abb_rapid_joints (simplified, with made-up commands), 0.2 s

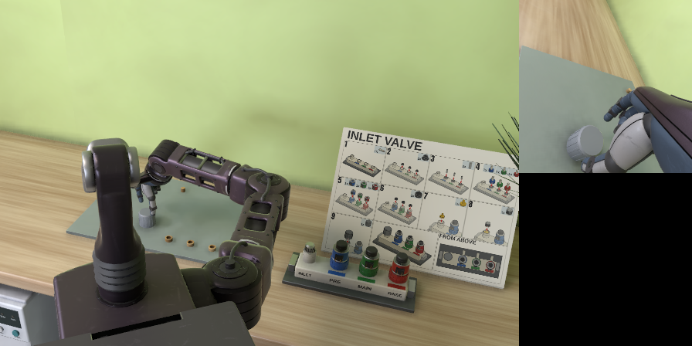R joints 85 38 -86 79 66 -59 33, 639 -144 65, 0 0 -100, 97 23 0, 35, tips 13 7 105, 12 72 106, 6 36 62, -8 34 55, -18 33 50. Torso joints 661. Base. Camera -566 66 877, 79 -33 -51, -36 -93 5
MoveAbsJ [85.2,37.6,-85.7,79.1,66.5,-58.5,33.2], v10, fine, tool0;
g_MoveTo 34.7;
Set_thumb [12.5,6.8,104.6];
Set_index [12.4,71.8,105.5];
Set_middle [5.6,36.4,62.4];
Set_ring [-8.0,33.6,55.3];
Set_little [-17.9,32.7,49.9];
Set_torso [660.9];
Set_base [0.0,0.0,0.0];

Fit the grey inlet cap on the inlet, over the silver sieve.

g_MoveTo 48.4;
Set_thumb [12.5,-3.2,104.6];
Set_index [16.4,82.8,105.5];
Set_middle [3.6,46.4,89.4];
Set_ring [-8.0,34.0,54.6];
Set_little [-18.0,33.0,49.5];
